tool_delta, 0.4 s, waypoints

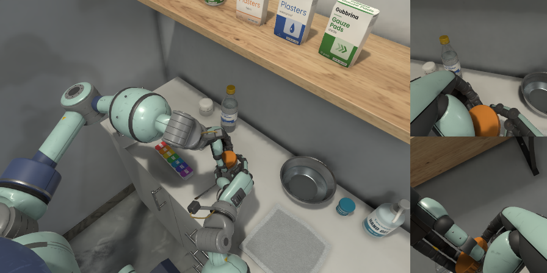R 53 617 403, -18 34 92, 87 -37 31, 30, tips 14 15 124, 15 75 126, 6 46 62, -11 44 55. L 46 604 410, 40 88 -25, -21 -18 -96, 54, tips 15 -9 124, 21 -78 126, 4 -77 126, -12 -76 122. Camera 1647, -2 78 63, 100 2 0

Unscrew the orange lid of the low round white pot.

R500500501499500500485t504541487i506460485m500500499r500500501 L500501500500499500480t504455488i500525494m500513496r500504500
